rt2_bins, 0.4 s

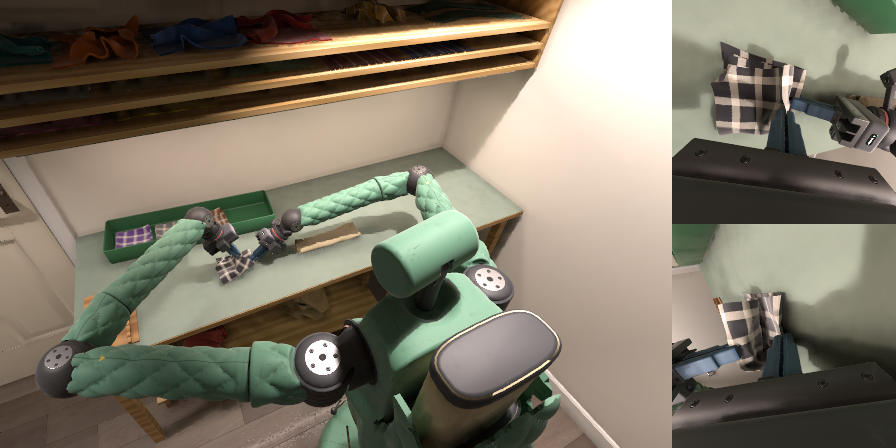R 671 244 19, 1 79 -62, -1 -62 -79, 2. L 671 301 74, 0 -43 -90, -1 -90 43, 2. Base. Camera -263 420 1045, 64 -36 -68, -45 -89 4

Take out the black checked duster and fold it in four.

0 128 127 130 128 126 128 221 128 128 128 128 128 128 255 128 128 128
